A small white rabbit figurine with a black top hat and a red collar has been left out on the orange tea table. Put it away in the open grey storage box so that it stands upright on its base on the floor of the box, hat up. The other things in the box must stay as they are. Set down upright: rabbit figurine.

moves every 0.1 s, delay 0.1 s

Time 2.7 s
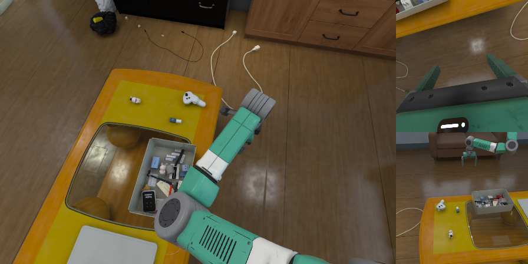C566 R539676322500600500522500597110e491622250

hold
B503500500
B509500500
B519500500
B529500500
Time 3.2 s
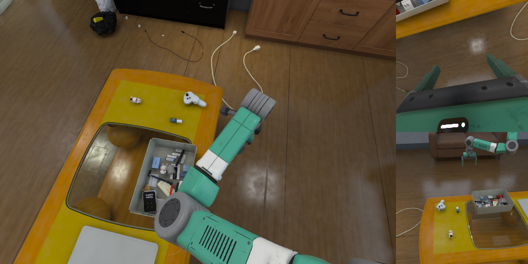C566 R540676322500600500522500597110e491622250

B538500499
B546501499
B553501499
B559500499
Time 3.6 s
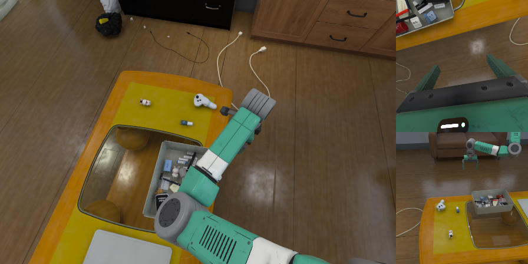C566 R539676322500600500522500597110e491622250

B564500499
B567501499
B570501499
B571501499
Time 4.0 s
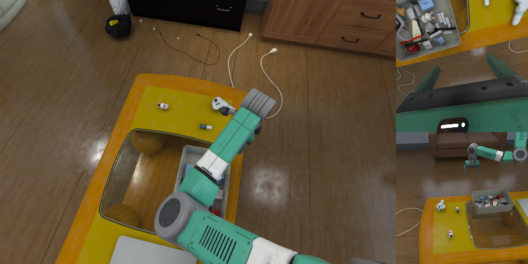C566 R539676322500600500522500597110e491622250

B571501499
B568501499
B565501500
B561501500
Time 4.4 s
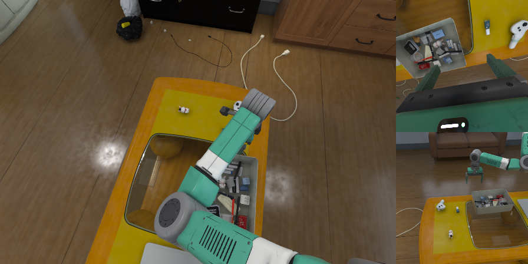C566 R539676322500600500522500597110e491622250

B556501499
B549500499
B540500499
B528501500
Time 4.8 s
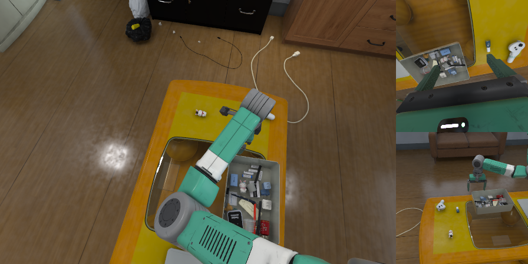C566 R539676322500600500522500597110e491622250

hold
hold
hold
hold
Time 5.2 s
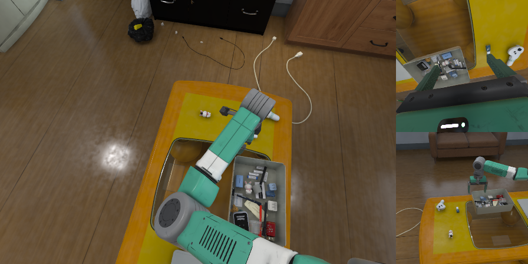C566 R540676322500600500522500597110e491622250

hold
hold
hold
R500503500
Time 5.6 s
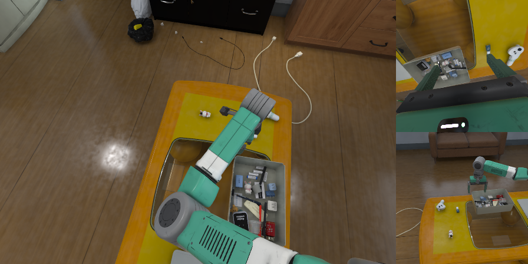C566 R539676322500600500522500597110e491622250

R500509500e500509500
R500517500e500517500
R500524500e500523500
R500527500e501524499
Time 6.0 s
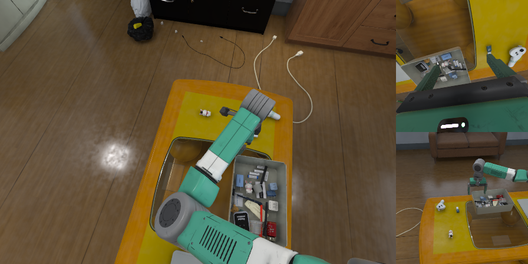C566 R539677322500600500522500597110e491623250

R500527500e501524499
R500523500e500523499
R499521500e500522500
R500520500e500522500
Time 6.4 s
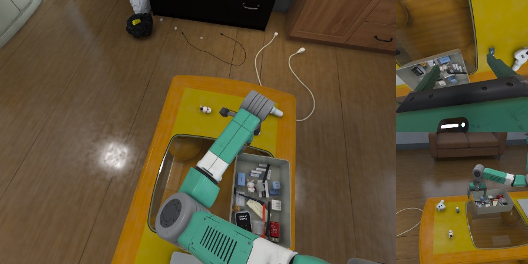C566 R539678322500600500522500597110e492623250

R500521500e500522500
R500522500e500522500
R500522500e500522500
R500519500e499521501
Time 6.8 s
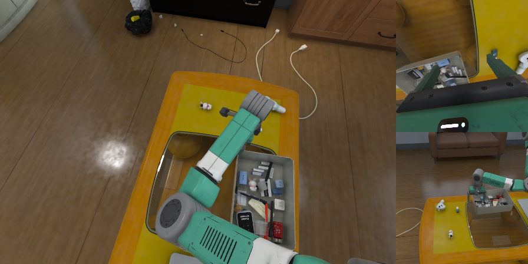C566 R539678322500600500522500597110e492623250

R500512500e498517501
hold
hold
hold
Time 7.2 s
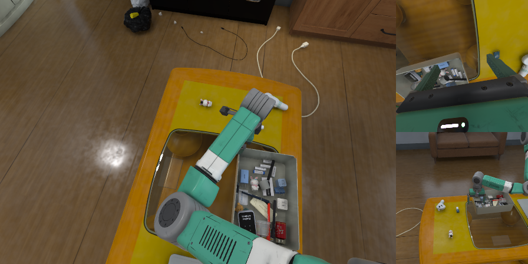C566 R539676322500600500522500597110e491622250

hold
R500501500
R499501501500500500495
R496504508501501502500
R491508518502503504487
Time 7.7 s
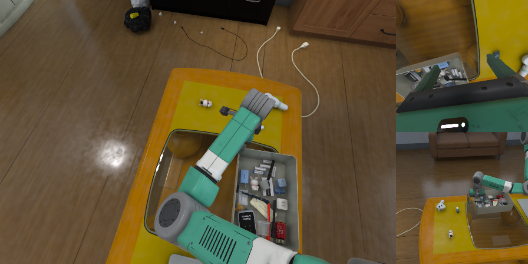C566 R539677322500600500523500597105e491622251

R485513532504505507500
R480517541505506510491
R477519546506507511500e504487531
R477520548506508511490e505486532
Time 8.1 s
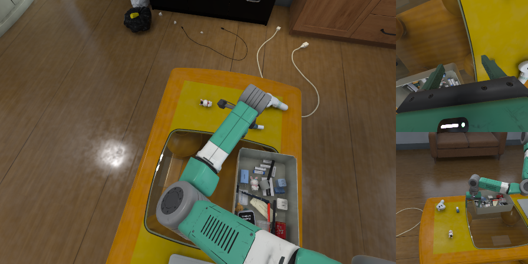C566 R533682335490599505529498596087e493619261

R475520549507508511500e509487532
R476520550507508512491e513490531
R476520549507508512500e516490530
R476520549507508512491e520491530
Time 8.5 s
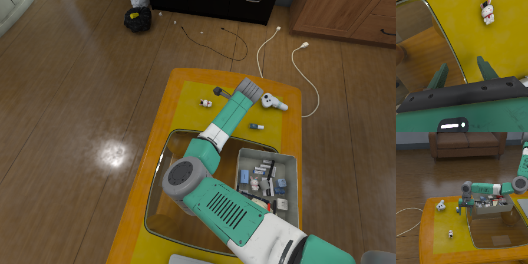C566 R523690354476596515540496592068e498614274

R476519549507508511500e523491529
R478519546506508511495e527493529
R482516539506507509500e526495525
R486511531505505507500
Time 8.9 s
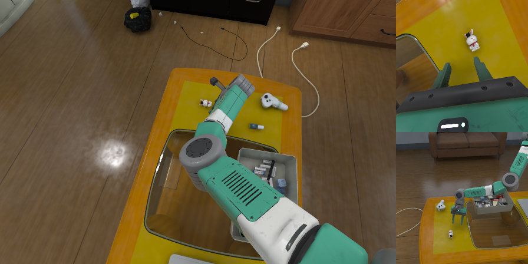C566 R515698373464590525550496587054e508611285

R491506517503503504500
R496503507
hold
hold
